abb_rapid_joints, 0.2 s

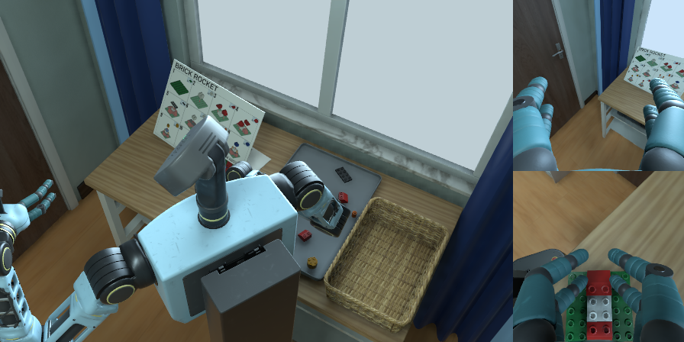R joints -3 31 -23 112 53 -67 45, 396 -95 49, 19 59 -79, 95 -31 0, 21, tips 19 -19 131, 19 19 131, -19 21 131, -19 -21 131. L joints 1 42 69 143 98 -93 88, 347 341 512, 87 -40 -27, -43 -90 -6, 112, tips 19 66 131, 19 -66 131, -19 -66 131, -19 66 131. Torso joints 772. Base. Camera -564 265 1467, 55 -33 -76, -51 -86 0
T_ROB_R: MoveAbsJ [-3.1,31.2,-23.0,112.5,53.4,-67.0,44.6], vmax, fine, tool0;
T_ROB_R: g_MoveTo 21.2;
T_ROB_R: Set_thumb [18.6,-18.7,130.8];
T_ROB_R: Set_index [18.6,18.7,131.1];
T_ROB_R: Set_middle [-18.6,21.1,131.5];
T_ROB_R: Set_ring [-18.6,-20.9,131.5];
T_ROB_L: MoveAbsJ [1.5,41.8,68.6,143.4,98.4,-92.6,88.2], vmax, fine, tool0;
T_ROB_L: g_MoveTo 111.7;
T_ROB_L: Set_thumb [18.6,66.1,131.0];
T_ROB_L: Set_index [18.6,-66.1,131.0];
T_ROB_L: Set_middle [-18.6,-66.1,131.0];
T_ROB_L: Set_ring [-18.6,66.2,131.0];
Set_torso [772.2];
Set_base [0.0,0.0,0.0];

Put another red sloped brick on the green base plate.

T_ROB_R: MoveAbsJ [-3.3,31.0,-23.3,111.4,53.3,-66.2,43.9], vmax, fine, tool0;
T_ROB_R: g_MoveTo 21.7;
T_ROB_R: Set_thumb [18.6,-18.9,130.9];
T_ROB_R: Set_index [18.6,18.9,130.8];
T_ROB_R: Set_middle [-18.6,-1.9,122.5];
T_ROB_R: Set_ring [-18.6,2.1,122.5];
T_ROB_L: MoveAbsJ [1.5,41.8,68.5,143.4,98.3,-92.6,88.2], vmax, fine, tool0;
Set_base [0.0,-0.1,0.0];
